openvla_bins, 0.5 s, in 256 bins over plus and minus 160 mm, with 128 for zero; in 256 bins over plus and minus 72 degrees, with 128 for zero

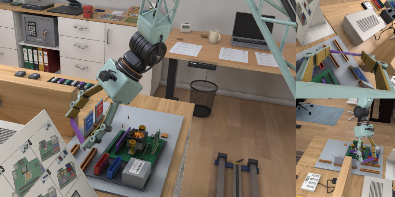R -218 96 1018, -64 73 22, -51 -62 60, 127. Base. Camera 682, 7 -89 -45

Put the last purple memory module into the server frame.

151 126 145 148 78 104 169 128 128 128
